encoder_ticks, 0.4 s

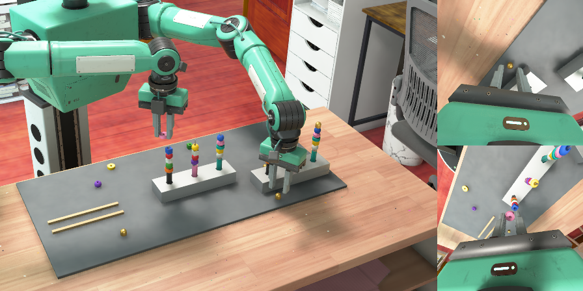R joints 120 29 -107 94 -64 87 -61, 585 -114 197, -1 1 -100, 85 52 0, 20. L joints 101 4 -121 38 -59 80 -47, 802 93 52, 1 -1 -100, -97 -24 -1, 29. Torso joints 675. Camera 1613 -985 1035, -58 60 -54, 70 71 4
3412,2381,832,3123,1321,3034,1356,20,3198,2090,667,2483,1380,2956,1509,29,675

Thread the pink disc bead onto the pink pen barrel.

3385,2269,855,3011,1322,3042,1352,18,3199,2090,667,2486,1380,2955,1511,29,675
